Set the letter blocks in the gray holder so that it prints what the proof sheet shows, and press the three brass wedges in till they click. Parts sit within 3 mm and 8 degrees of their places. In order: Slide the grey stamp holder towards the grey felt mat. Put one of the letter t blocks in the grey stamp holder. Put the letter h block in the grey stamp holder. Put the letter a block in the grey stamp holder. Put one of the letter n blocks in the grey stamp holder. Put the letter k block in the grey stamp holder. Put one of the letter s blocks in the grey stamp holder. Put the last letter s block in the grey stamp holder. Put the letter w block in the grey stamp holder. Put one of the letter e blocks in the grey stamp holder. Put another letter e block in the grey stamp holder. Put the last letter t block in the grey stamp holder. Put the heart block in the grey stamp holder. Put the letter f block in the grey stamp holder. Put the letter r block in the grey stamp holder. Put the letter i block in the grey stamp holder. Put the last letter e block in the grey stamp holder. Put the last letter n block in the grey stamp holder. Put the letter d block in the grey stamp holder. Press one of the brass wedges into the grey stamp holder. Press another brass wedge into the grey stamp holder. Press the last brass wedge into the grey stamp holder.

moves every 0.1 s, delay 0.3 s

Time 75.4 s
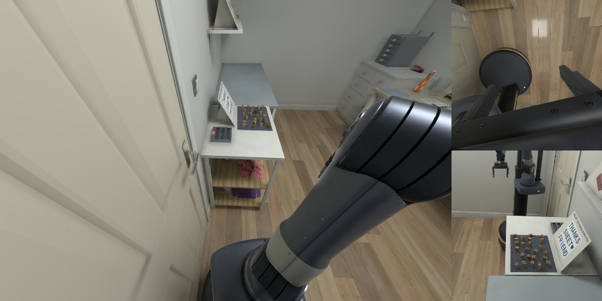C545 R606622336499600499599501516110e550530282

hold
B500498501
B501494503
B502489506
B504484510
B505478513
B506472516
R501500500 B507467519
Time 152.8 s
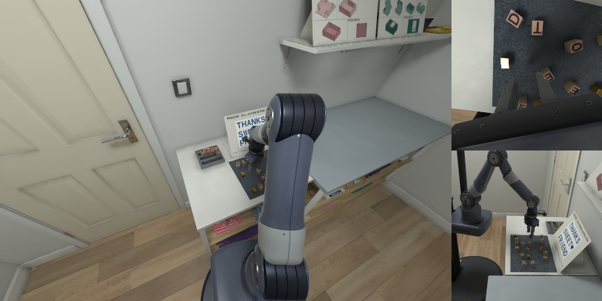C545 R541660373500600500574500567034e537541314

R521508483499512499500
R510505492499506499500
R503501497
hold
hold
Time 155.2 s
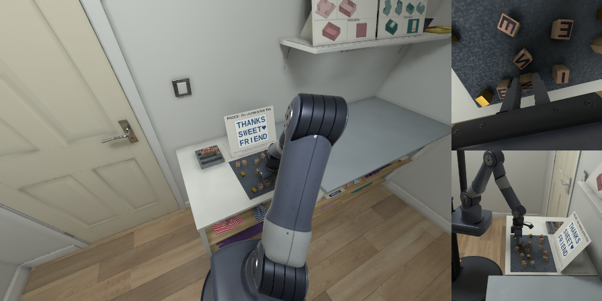C545 R555672361500600500591500541021e545542315

R497468501500498500500
R483464511500489500500
R466470523500478500500
R453483532501470500500
R447494537501465501500
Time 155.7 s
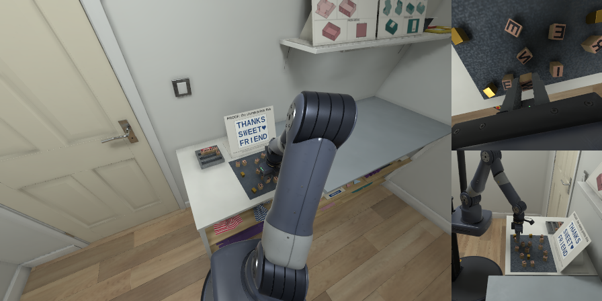C545 R552661364500600501588500547021e541538309

R445500538502462501500
R445501538502461500500
R445500538503462500500
R445500538503463500500
R446500537503464500500
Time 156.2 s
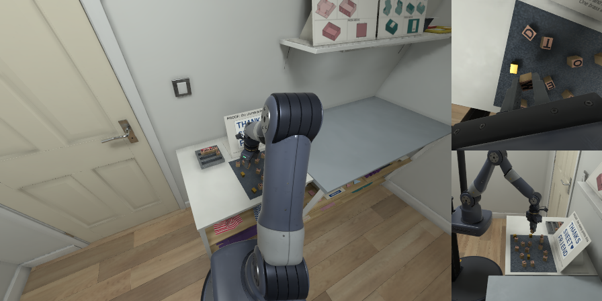C545 R524656383499600502541498591021e529543317

R447501537503467500500
R450503535502472499500
R455505531502477499500
R467507523502485500500
R478507516501491501500
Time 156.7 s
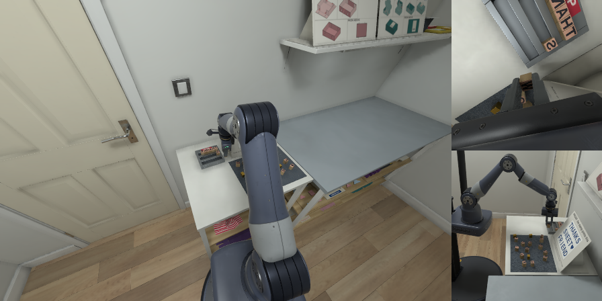C545 R495657404498600505477495597021e515556330

R489504508501496501500
hold
hold
R501499499500500500500
R501501500
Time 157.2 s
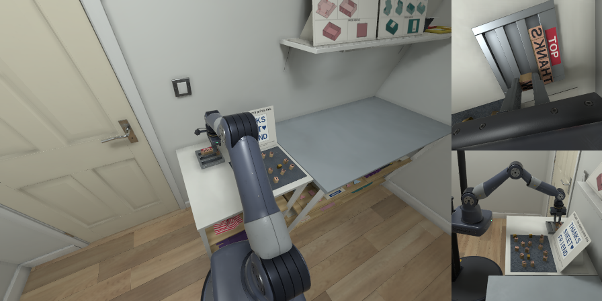C545 R484660412497600506462493592021e510565335

R501506500
R502511500
R502512499
R501511499
R501507499
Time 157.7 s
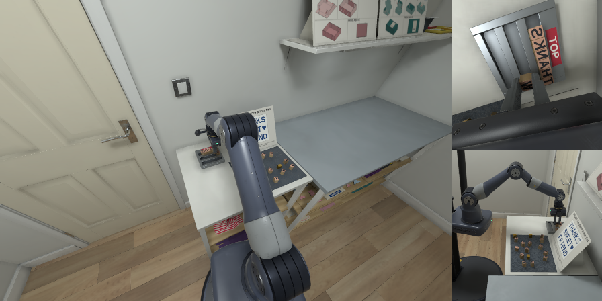C545 R484663412497600506462493592021e510566336

R501504499
R501501498
R501500498
R501503500497500498500
R502506501494500497500
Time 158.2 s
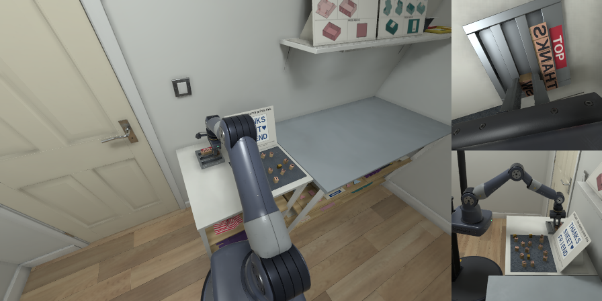C545 R484667412497600506462493592021e509568337

R502507501495500498500
R502503501
R502501500
hold
hold
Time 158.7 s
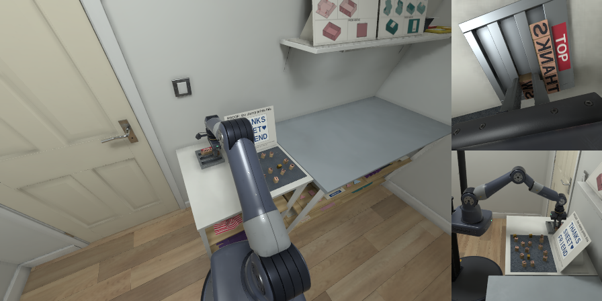C545 R484669412500600500461500592021e508573340

R501500500500500500510
R501500500500500500508
R501500499
hold
R502491498501499500505
R504477498500498500500
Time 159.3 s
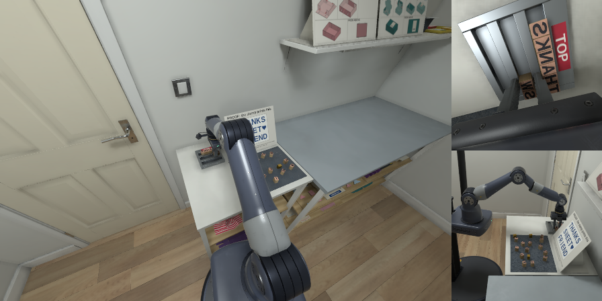C545 R485670412500600500461500592029e509573340

R516471492500494500500
R535479482500489500500
R550488474500484500500
R555496472500479500500
R555500472500476499500
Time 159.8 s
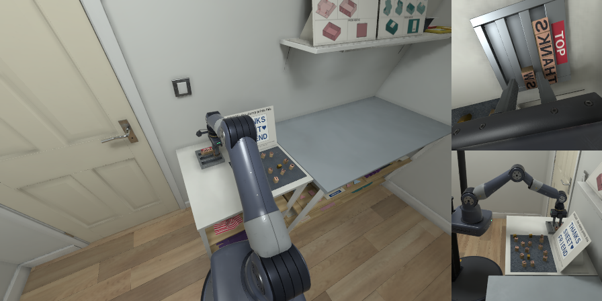C545 R489661410500600500455500589034e513564335

R556501472500474499500
R556501471500475499500
R555502471500477500500
R552503473500481500500
R548504475500486499500
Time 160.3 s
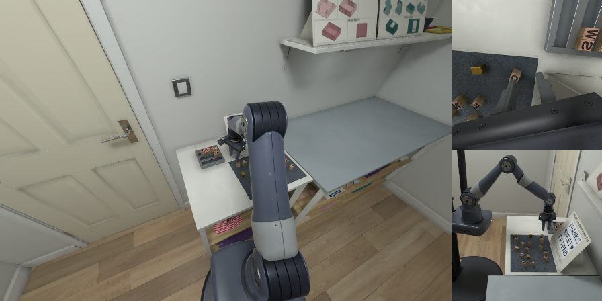C545 R519660395500600500422500563034e528550326

R538505480500491499500
R528507486500495499500
R518507491
hold
hold
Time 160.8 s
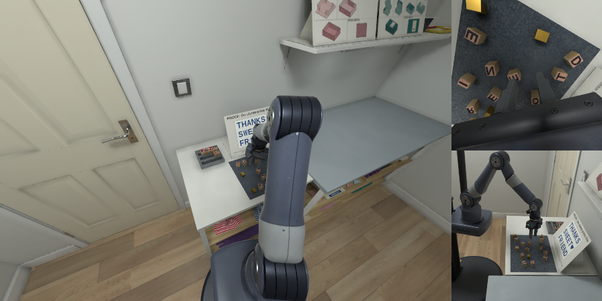C545 R544662382499600501408499539034e539545320

R500499499
hold
R500503499500499500500
R500510500500498500500
R500514500500498500500
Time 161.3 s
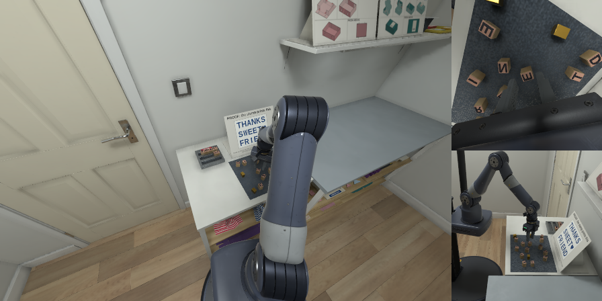C545 R547664380500600500408500539034e540545320

R500514500
R500512499
R500508499
R500504499500500500466
hold
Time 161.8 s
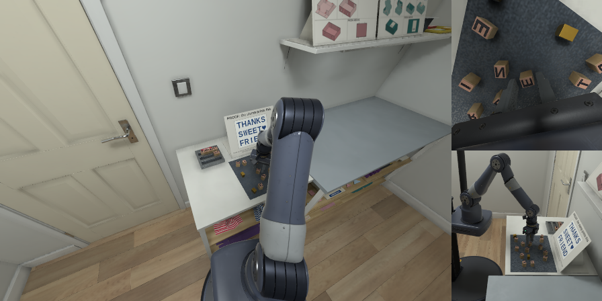C545 R547671380500600500407500536034e540549324

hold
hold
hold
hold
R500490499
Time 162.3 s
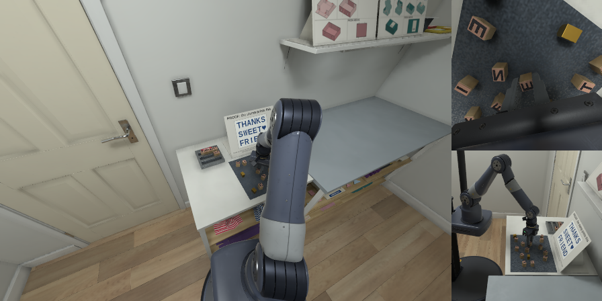C545 R547672380500600500407500536021e540549325

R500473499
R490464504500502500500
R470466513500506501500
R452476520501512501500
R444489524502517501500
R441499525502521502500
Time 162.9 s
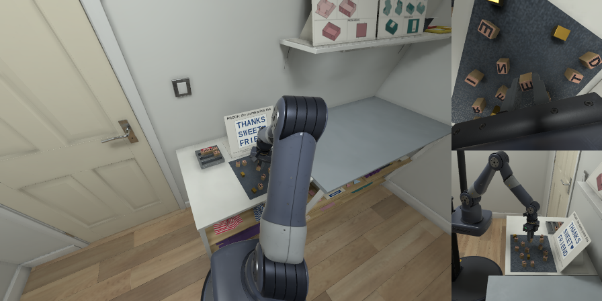C545 R543661382500600500408500539021e537544319

R439501526502525503500
R439500526502527503500
R439500526501527503500
R441502525501524503500
R446503523502519502500
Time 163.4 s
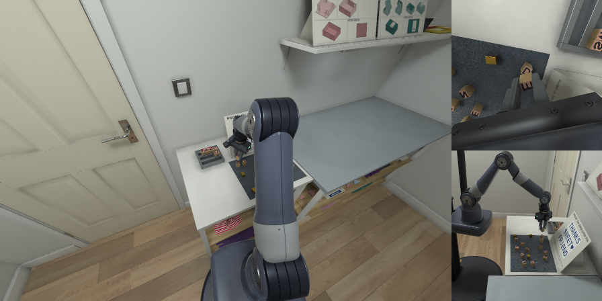C545 R512657396499600503429497570021e522551326

R456505519501514502500
R467508514501509501500
R482507508501504501500
R493502502
hold
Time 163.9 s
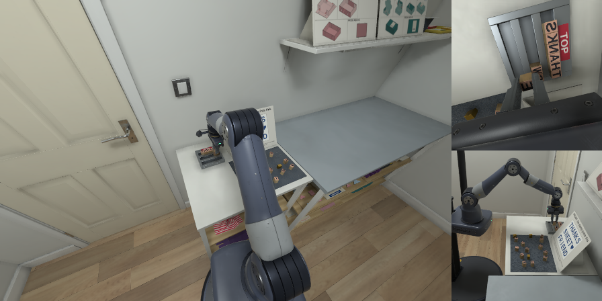C545 R483659409498600506459494591021e509564334

hold
hold
R501499500
R501500500
R501506500
R502511500
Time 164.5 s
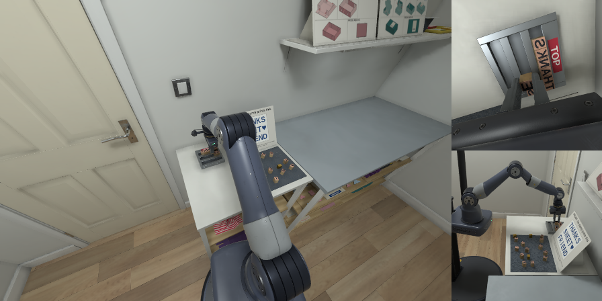C545 R480660410497600506461493592021e508565334

R502512499
R501510499
R500507499
R501504499
R502501498
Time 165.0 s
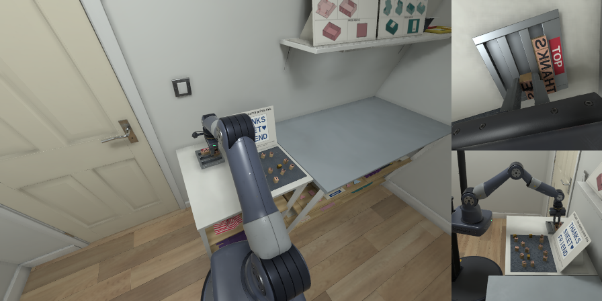C545 R480665410497600506461493592021e507567336

R502501498499500500500
R501503500496500499500
R501506501494500497500
R502507501496500498500
R502504500
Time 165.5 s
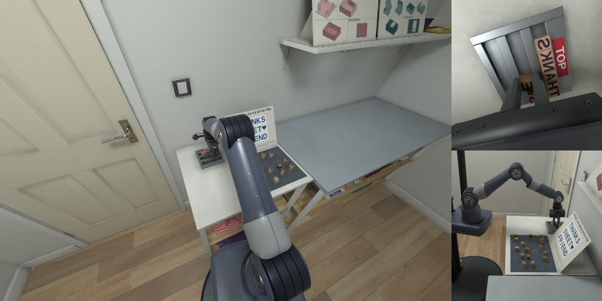C545 R480667410497600505461494592021e507569337

hold
hold
R501500500500500500510
R501500500500500500508
hold
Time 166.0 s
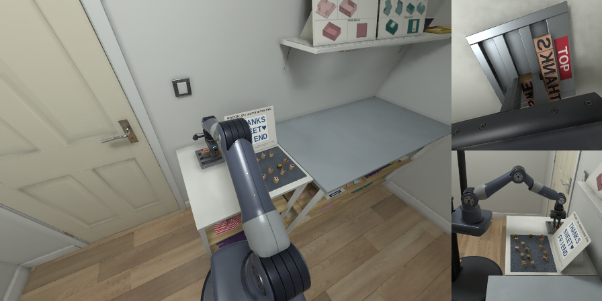C545 R480669410500600500461500592021e507572339

R501499499
R502491498500500500505
R505476498
R519471493500502500500
R540479486500504500500
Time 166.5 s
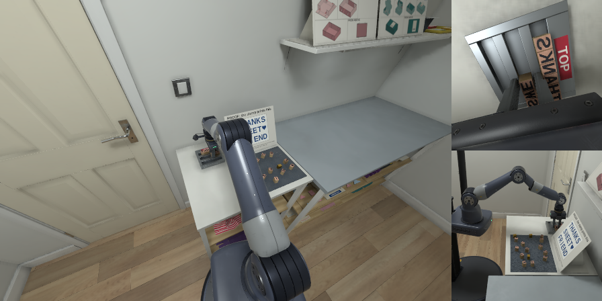C545 R481669410500600500461500592029e507572339

R556489481500505500500
R562496479500505500500
R561499479500505500500
R561500479500505500500
R561501479500505499500
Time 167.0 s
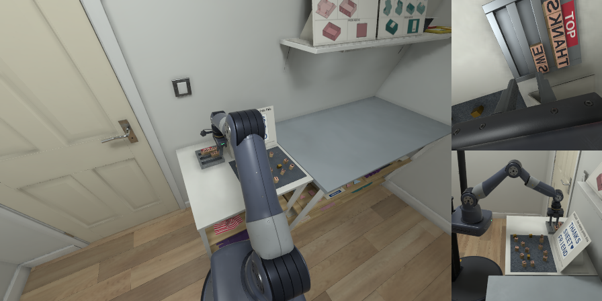C545 R499660404500600500467500594034e519557332

R562501478500506499500
R560501479499506500500
R562501479499507500500
R557502480500508499500
R554503481500508499500
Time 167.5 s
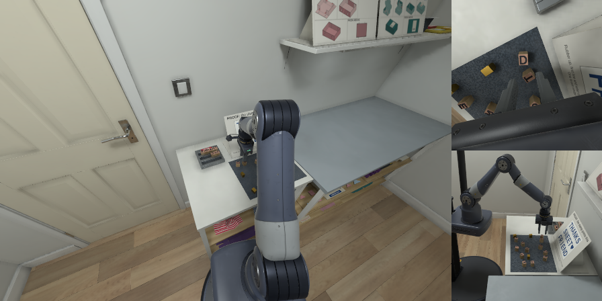C545 R533660393499600500477500597034e535549325

R544506484500507499500
R533508489500506499500
R520507493500504500500
R508503497500502500500
hold
